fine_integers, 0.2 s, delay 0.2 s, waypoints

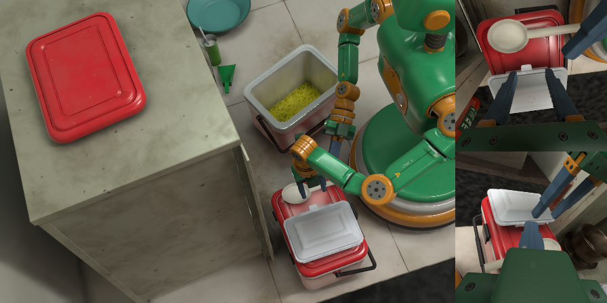R 311 43 333, 53 77 -37, 85 -42 32, 0. L 372 82 329, -6 8 -99, -100 1 6, 46. Camera 570 688 1807, -1 -48 -88, -95 28 -15
31058,4306,33268,-18518,-14474,-15222,0,37227,8181,32897,-21912,22284,1576,4600

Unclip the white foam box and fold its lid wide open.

30452,4863,31556,-19254,-14349,-14232,0,37979,6865,32934,-21489,21912,1036,4600
